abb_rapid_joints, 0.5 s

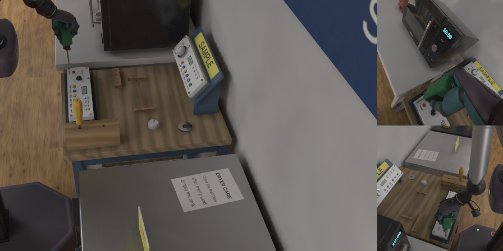R joints -8 36 40 139 44 -39 -38, 327 242 210, 1 3 -100, 90 45 2, 35, tips 20 22 124, 24 73 126, 5 71 125, -10 43 56, -22 42 51. Torso joints 885. Base. Camera 297 -1507 1209, 24 72 -65, 96 -27 5
MoveAbsJ [-7.8,36.0,39.9,139.3,43.6,-38.7,-38.3], vmax, fine, tool0;
g_MoveTo 35.2;
Set_thumb [20.4,21.7,124.3];
Set_index [23.9,72.7,125.8];
Set_middle [4.7,71.2,125.0];
Set_ring [-10.3,43.0,55.6];
Set_little [-22.0,41.6,50.6];
Set_torso [884.8];
Set_base [0.0,0.0,0.0];

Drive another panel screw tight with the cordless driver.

MoveAbsJ [-7.8,36.2,40.0,139.9,43.3,-39.3,-37.7], vmax, fine, tool0;
g_MoveTo 20.0;
Set_thumb [21.3,59.7,109.3];
Set_index [21.7,50.6,119.3];
Set_middle [4.6,51.9,117.2];
Set_ring [-10.4,43.0,55.2];
Set_little [-21.2,40.8,51.3];
Set_base [0.1,-0.1,0.0];
